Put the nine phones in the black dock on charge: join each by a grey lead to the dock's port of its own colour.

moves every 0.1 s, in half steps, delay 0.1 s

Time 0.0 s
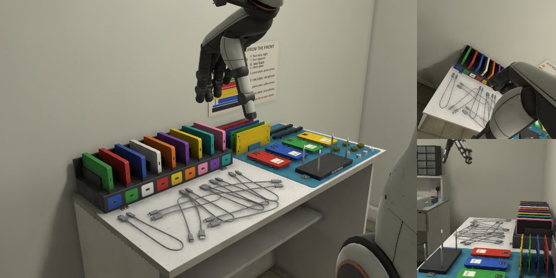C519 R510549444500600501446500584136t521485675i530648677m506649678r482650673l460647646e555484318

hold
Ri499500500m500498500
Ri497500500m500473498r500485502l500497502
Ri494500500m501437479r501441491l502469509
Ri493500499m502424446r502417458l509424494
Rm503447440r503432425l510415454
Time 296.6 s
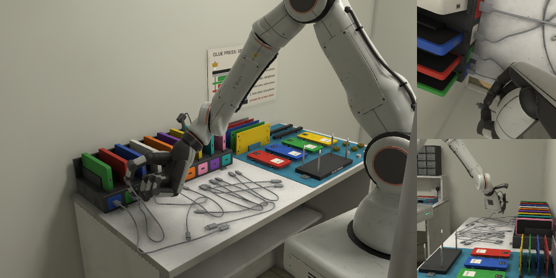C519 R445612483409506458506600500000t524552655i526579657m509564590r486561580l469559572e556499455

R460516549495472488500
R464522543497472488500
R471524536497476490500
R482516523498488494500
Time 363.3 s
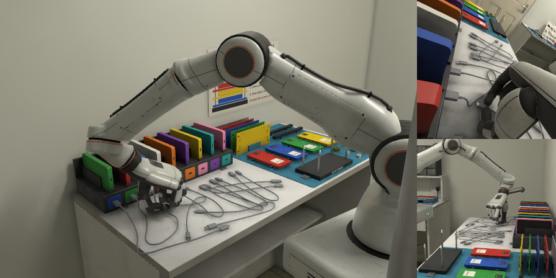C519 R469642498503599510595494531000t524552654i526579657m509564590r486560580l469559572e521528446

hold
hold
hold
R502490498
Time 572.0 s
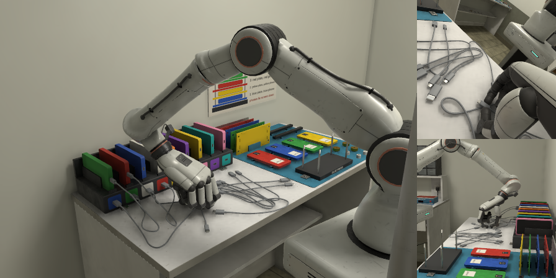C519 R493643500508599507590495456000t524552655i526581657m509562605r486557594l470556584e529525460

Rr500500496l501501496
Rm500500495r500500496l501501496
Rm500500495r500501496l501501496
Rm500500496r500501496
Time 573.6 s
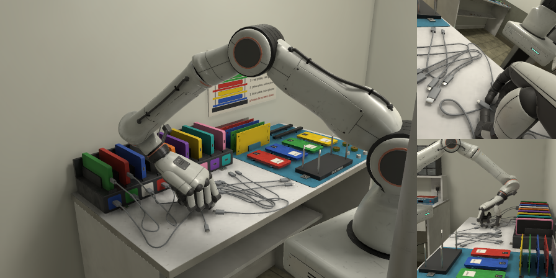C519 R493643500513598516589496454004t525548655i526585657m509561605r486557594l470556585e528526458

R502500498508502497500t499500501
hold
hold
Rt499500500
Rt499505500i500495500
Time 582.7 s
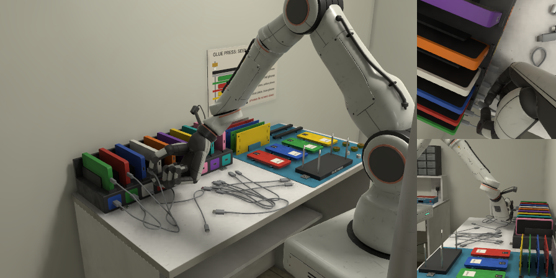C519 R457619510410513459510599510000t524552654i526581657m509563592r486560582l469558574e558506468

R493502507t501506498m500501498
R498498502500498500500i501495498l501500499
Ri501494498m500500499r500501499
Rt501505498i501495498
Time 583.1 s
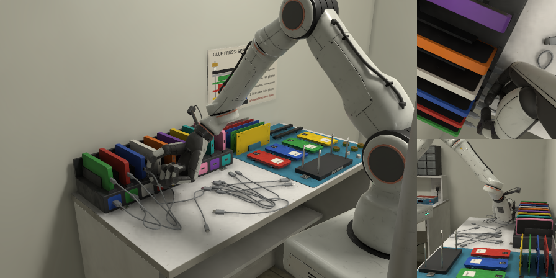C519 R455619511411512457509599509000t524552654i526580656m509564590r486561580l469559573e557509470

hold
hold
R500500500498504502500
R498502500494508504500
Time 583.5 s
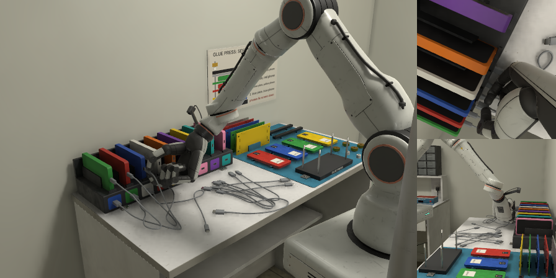C519 R455619511411512457509599509000t524552654i526580657m509564589r486561580l469559572e557509470

R498502500
R500500502498502502500
R498498502t501506497i501494497
R498498504t501507497i501493497
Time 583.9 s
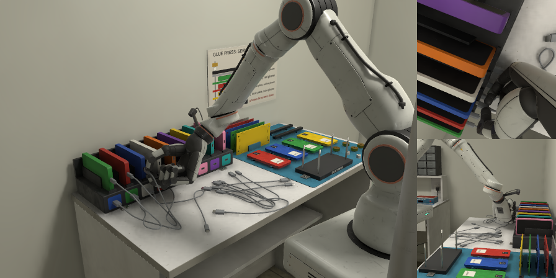C519 R454620512409509460508600505000t524552654i526580657m509564589r486561580l469559572e556509471

R498498504t502508496i502492496
R500498504t502510496i502491495
Rt502511495i502490494
Rt502512495i502489494
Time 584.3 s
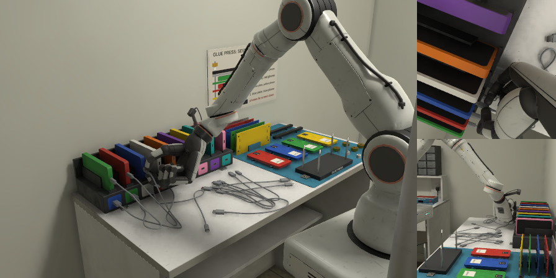C519 R454620512409510460508600505000t524552654i526580656m509564589r486561580l469559572e556510471

hold
hold
R500498502502500496500t503517491i503485491
R500498504506500495500t504520490i504482490
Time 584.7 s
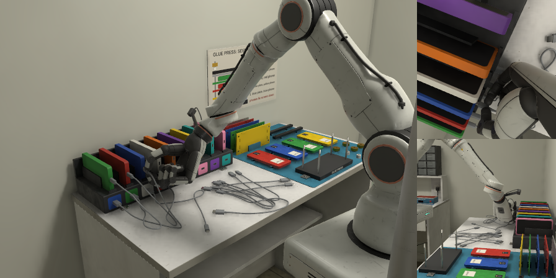C519 R454620512409510460508599506000t524552654i526579656m509564589r486561580l469559572e556510471

R500496504506500496500i504482489
R500496504t504520490
hold
hold
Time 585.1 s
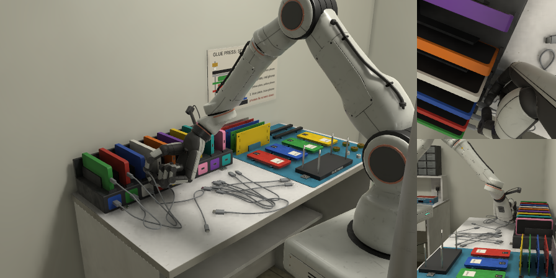C519 R453620513409514460511599508000t523553654i526579656m509564589r486561580l469559572e556509470

R500496506498500496500
R498494506496500494500
R496494506498500496500
R495494508
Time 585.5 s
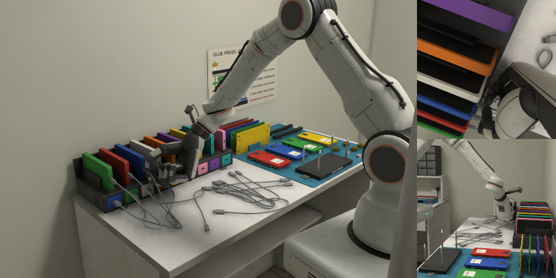C519 R453620513410516460514599507000t522553654i526579656m509564589r486561580l469559572e556509470

hold
hold
hold
R495496508498500500500
R495496510496500500500
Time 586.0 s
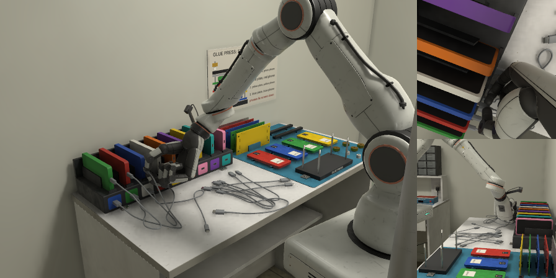C519 R453620513410516460515599507000t522553653i526580656m509564589r486561580l469559572e556509470

R495496512
R493496509498500502500t507520490
R493496509
hold
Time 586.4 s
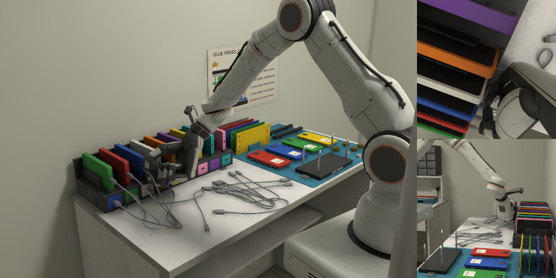C519 R453620513410515459515599504000t521554653i526580656m509564589r486561580l469559572e555510471

hold
hold
R497492508494500496500
R495490510489500489500
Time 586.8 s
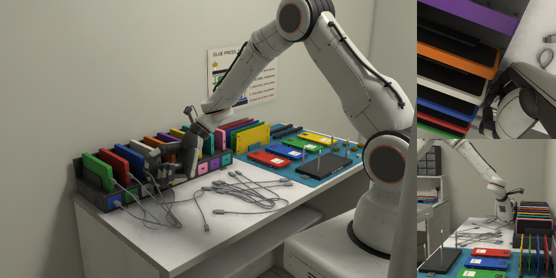C519 R453620514410515459515599503000t521554653i526580656m509564589r486561580l469559572e555510471

hold
R493492509496500498500t509519491
hold
hold
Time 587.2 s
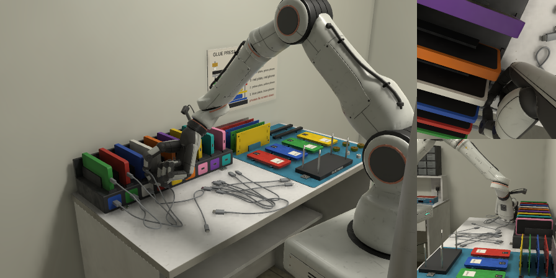C519 R452619514411517458520598497000t521554653i526580656m509564589r486561580l469559572e554511472

hold
R500494504t504510496i502490495
R502494500502500500500t499500500i500499500
R502494500504500498500t500499500i500501500
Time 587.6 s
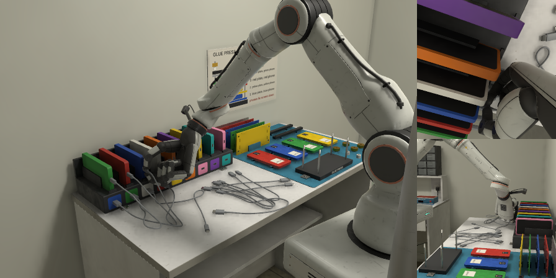C519 R453619514411517459520598497000t522554653i526580656m509564589r486561580l469559572e554511472

R502496498504500496500t500498500
R502496498507500493500t501498500i500501499
R502494498509498489500t500498499i500502499
R506494496511498487500t501491500i499508499m500499506r500497504l501498504
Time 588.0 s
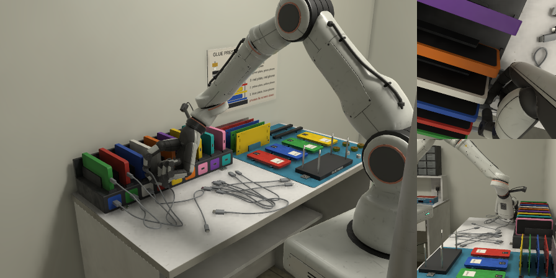C519 R453619514411523459524597501001t521551653i526583657m509564589r486561580l469559572e554510470

R510492499513500487500t502493501i499509500m500498510r500496505l500498504
R520488500511502489500i499506500m500498511r500497509l501497505
R530480500507500491500t502499501i500501500m499500508r500499507l501499507
R538470501i500499500m499500506r500500506
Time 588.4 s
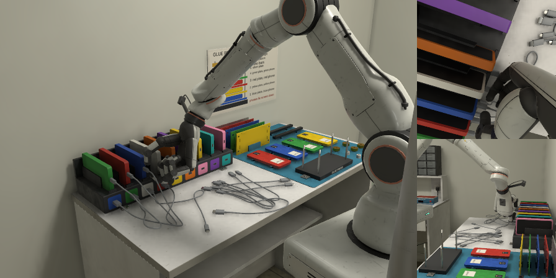C519 R456618514414533462532594509012t523544654i524591656m509561600r486557587l469556578e556506466

R542460501502502496500r500500503l500500505
R554462500511510489500r500500503
R562470497516522481500i500499500
R555484494501546484500r500500502l501500501
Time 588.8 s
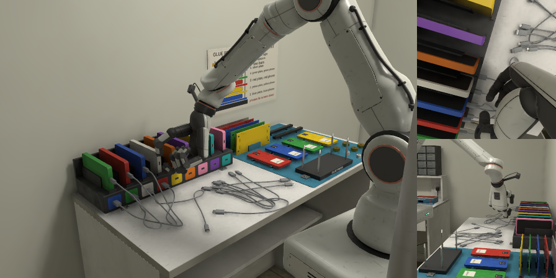C519 R466611515414541468539591513011t524544654i525591656m509561605r486557592l469556584e562499460

R540498497483568491500m500501501
R528506498470578498500
R520504500466580503500
R514506499463578505500
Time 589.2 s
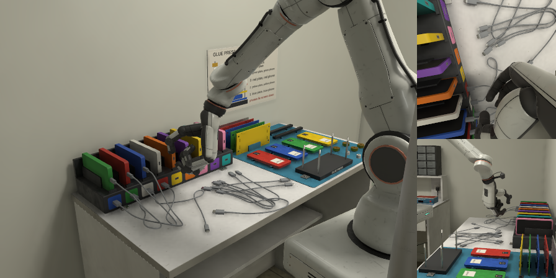C519 R474611517411544507542588478012t524544654i525591657m509562605r486557594l470556585e569492450

R512504501463576507500
R512504501463576509500
R510502503463574511500
R510502505461574513500
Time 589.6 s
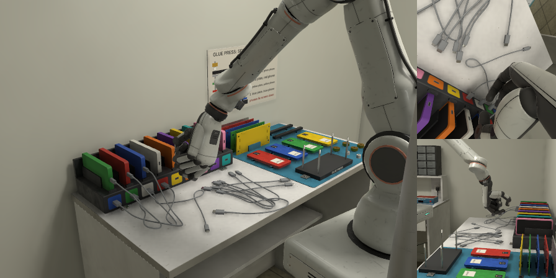C519 R476612519424546545511578438012t524544654i525591657m509562605r486557594l470556585e571490447

R512502505461574513500
R514502505461574513500
R514502505463572515500
R514502505463572517500
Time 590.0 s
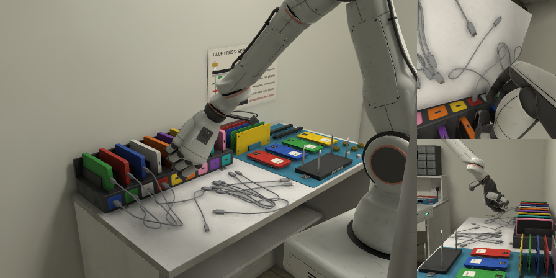C519 R480614522451557566464556425012t524544654i525591657m509562605r486557594l470556585e571489445

R513500507463574517500
R515500507463574517500
R516502505462572519500
R518502505462572521500
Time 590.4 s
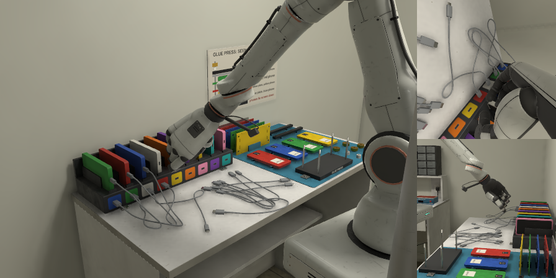C519 R484616524481573566421529446012t524544654i525591657m509562605r486557594l470556585e572489444

R516502505462572519500
R514502505464572521500
R512502505466572521500
R514502505466574521500
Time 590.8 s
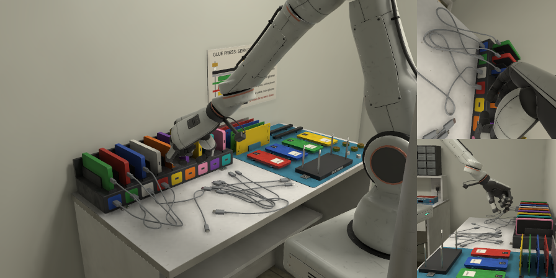C519 R488618524501588547400505493012t524544654i525591657m509562605r486557594l470556585e572489444

R512500505468572524500
R512502505468574524500
R514504505468574524500
R514504505472570522500
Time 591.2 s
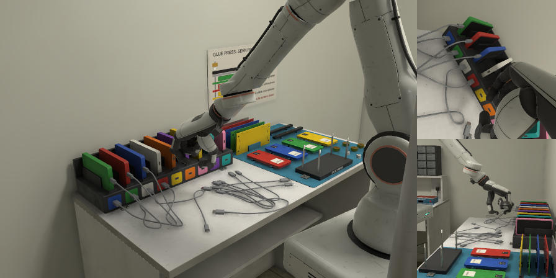C519 R491620524503598520412493547012t524544654i525591657m509562605r486557594l470556585e572489443

R514504505476568520500
R516508505478570522500
R517512507478572522500
R521514508480576524500
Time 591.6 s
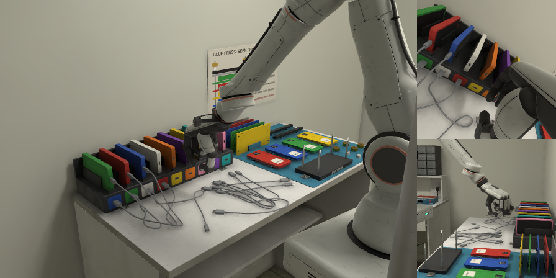C519 R493622524492600502449494586012t524544654i525591657m509562605r486557594l470556585e572489443

R526518506484578523500
R532524507491580515500
R540534507495582508500
R536538507507562493500
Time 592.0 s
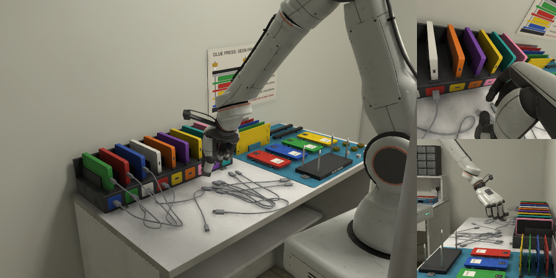C519 R498626526476597500507501600012t524544654i525591657m509562605r486557594l470556585e569490443

R526540506514532475500
R514528505514510473500
R506512502507502485500
hold
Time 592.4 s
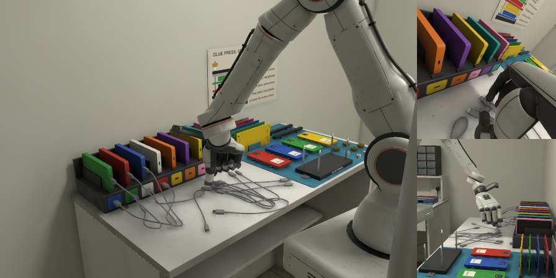C519 R504634528489599512530491595012t524544654i525591657m509562605r486557594l470556585e559494447

hold
R500502500498496500500
R492510501496484500500t500503499i500496499m500500499r500500499l500500499
R484520503494472500500t500501500i500498500m500500501r499500500l500500501
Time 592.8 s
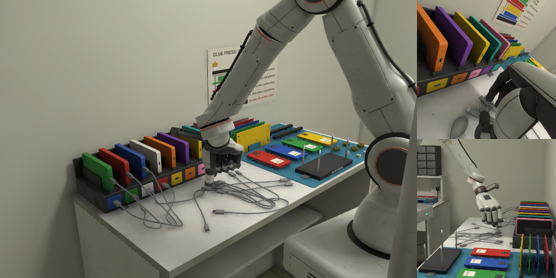C519 R503634528490599511527492596011t524544654i525591657m509562605r486557594l470556584e558495447

R482524503492466501500t501504499i501496499m500500499r500500499l500500499
R484524503492468501500t500499500i500500501m500500501r500500501l500500501
R492522499496482502500t500502499i500496498m500500499r500500499l500500499
R498520498t500498501i500501500m500500501r500500501l500500501
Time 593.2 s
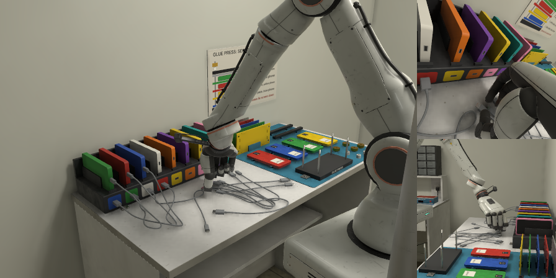C519 R499640528489599504505497600008t525546654i525588657m509561605r486557594l470556585e558496450

R502512498t500499501i500501500
R502506500l501500500
R502504500
R502506500
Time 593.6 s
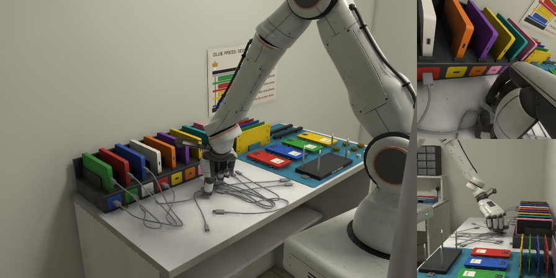C519 R499643528489599504505497600009t525545654i525589656m509561605r486557594l470556585e557498452

hold
hold
R502502498500502500500t500503501i500497500
R502502498502512500500t500505500i500495500
R502504500502522500500t500504501
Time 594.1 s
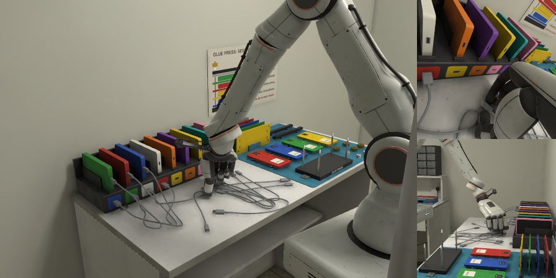C519 R499643528488599504505497600008t525546654i525588656m509561605r486557594l470556585e556498452

R502504500500516500500t500503501i501495500
Rt500497501i500499500
Rt501500500i501497499m500500499r500500499l500500499
Rt501503499i501495498m500500496r500500496l500500496
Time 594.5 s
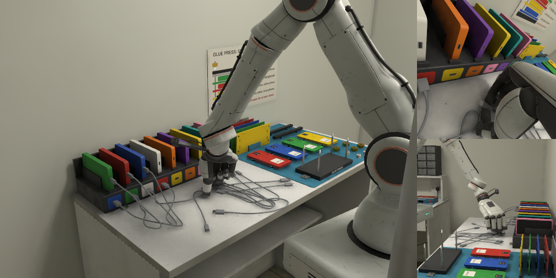C519 R499643528488599505516497599003t524549654i526584657m509561605r486557594l470556585e554499452

R502504498t501505499i501494498m500500495l501500496
R502504498m500500495r500500496l501501496
Rt501505499i500495498m500500495r500500496l501501496
Rm500500496r500500496
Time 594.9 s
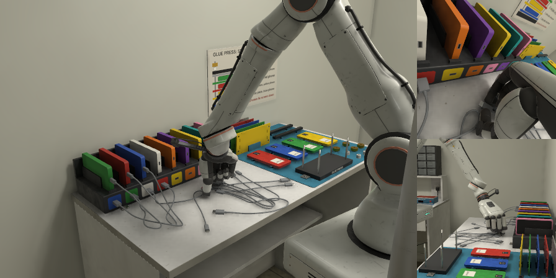C519 R499643528489599505515497599001t524549653i526582656m509561600r486557590l470556580e554499452

Rm500500496r500501496l500501497
Rm500500496r500501496l500501497
R502502500500504500500m500500496r500501496l500501497
R496494502500514502500m500500496r499501496l500501497
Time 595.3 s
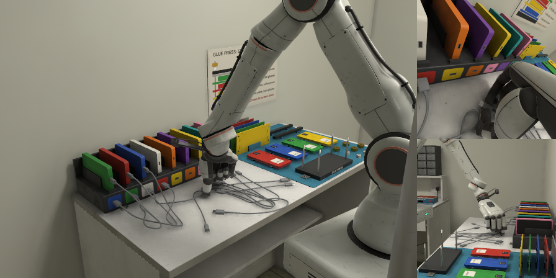C519 R499643528489599505515497599001t524549653i526582656m509562595r486558585l470557576e554499452

R488488505500526502500
R483484507500532504500t501506498i501495498m500502498r499502498l500501498
R486490505498532504500
R488496505498532504500
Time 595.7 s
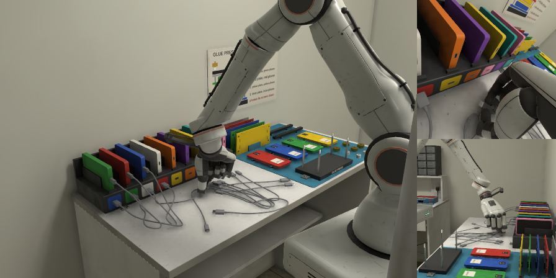C519 R497641530487599507532498595001t524549654i526582656m509562590r486559581l469559573e552500452

R486502505498532502500i501494498m500501499r500502499
R486510505498532502500
R488512505498528504500
R494508504498516502500
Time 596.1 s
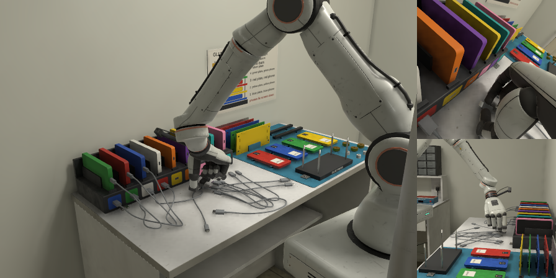C519 R493642531487599508554500584002t524549654i526582656m509564589r486561580l469559572e546505454

hold
hold
Rt501506498
Rt501505498i501496498m500499502r500500501l500500501
Rt501500499i500501499m500499507r500500504l501499502
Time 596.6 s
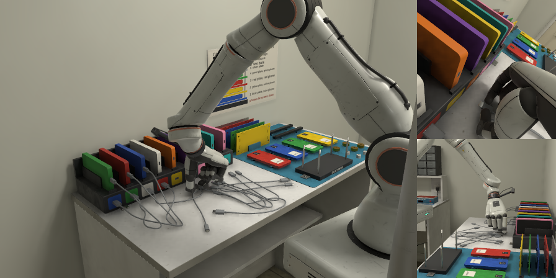C519 R492643531487599508560501580002t524549654i526582656m509564589r486561580l469559572e544506455

Rt501496500i499506500m500498512r500497510l501497507
Rt501495501i499507501m500501510r500497511l501497511
Rt500495501i499507501m500500503r500498508
Rt500495501i499505501m500500503r500499504
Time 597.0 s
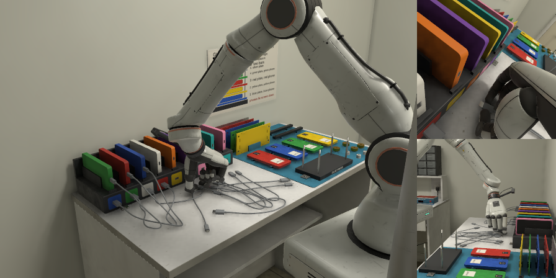C519 R492643531487599508560501580006t525547654i525586656m509562600r486558589l470556579e544507455

Ri499504501m500500503r500499502
hold
R504500498m500500503r500500501
R506500496500500502500
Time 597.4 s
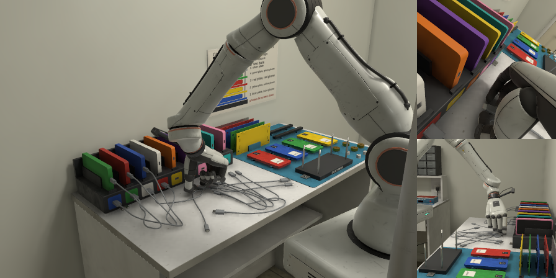C519 R492643531487599508560501580013t525543654i525590656m509563603r486557593l470556584e544506455

R508500495t499500501
R508500495
R506500496t500503499i500498499r500500499
Rt500506498i501495498m500500496r500501496l501500497
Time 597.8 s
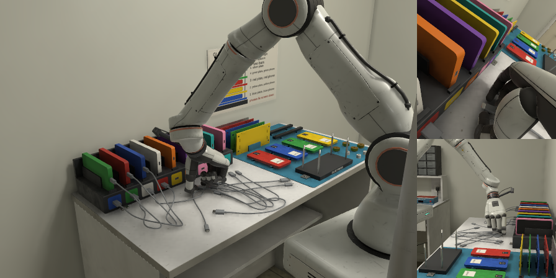C519 R493643531486599508560502580013t525542655i525591657m509562605r486557594l470556584e545506454

Rt501509497i502492497r500500496
R504498498500498500500m500500495r500500496l501501496
Rt500496502i499503502m500500503r500500503l500500503
R502496500t499493503i498506503m500500503r500500503l500500503
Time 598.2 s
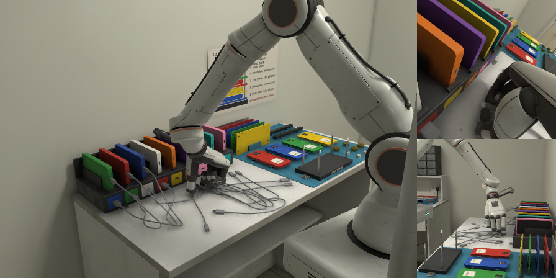C519 R493643530486599508559502581002t525550652i526585654m509562601r486557590l470556581e545506454

Rt499493502
Rm499500502r500500502l500500501
hold
R504498498502498500500
